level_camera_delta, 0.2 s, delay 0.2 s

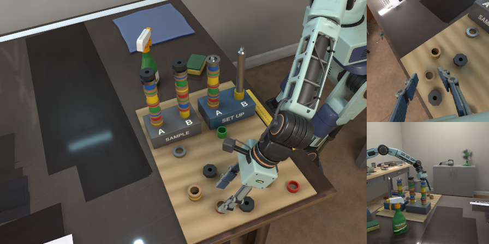R 51 755 427, -46 89 -1, 0 1 100, 60. Camera 834, -6 74 68, 100 8 0

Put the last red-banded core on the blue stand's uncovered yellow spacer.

R499538499
